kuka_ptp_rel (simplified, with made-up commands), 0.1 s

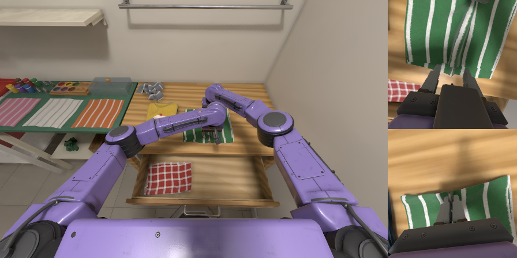R joints 84 5 68 37 -67 -62 -128, 718 -89 837, 34 6 -94, 2 -100 -6, 9. L joints 70 2 97 76 -90 -106 106, 520 -83 870, 23 0 -97, 1 -100 0, 57. Torso joints 755. Base. Head 0 54. Camera 123 0 1461, 58 0 -81, 0 -100 0

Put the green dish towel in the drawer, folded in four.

R: PTP_REL {A1 -0.11, A2 0.51, A3 0.33, A4 0.38, A5 0.32, A6 0.59, A7 -0.63}
R: GRIP(5.1)
L: PTP_REL {A1 -0.10, A2 0.02, A3 -0.87, A4 0.10, A5 -2.54, A6 1.53, A7 0.10}
